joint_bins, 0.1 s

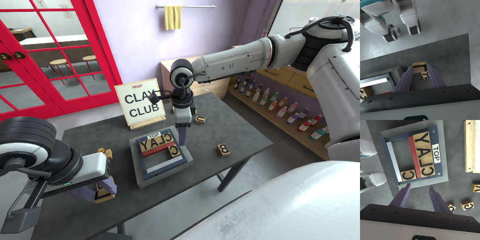R joints 111 40 -114 110 -78 76 -4, 423 -171 103, 0 0 -100, 93 -36 0, 64. L joints 77 40 -76 127 -95 100 -101, 338 131 88, 1 0 -100, 11 99 0, 49. Torso joints 362. Base. Camera 144 -34 495, 65 -30 -70, -42 -91 0

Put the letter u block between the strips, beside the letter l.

128 133 125 122 128 128 149 127 133 116 127 119 131 128 161 78 128 128 128 128
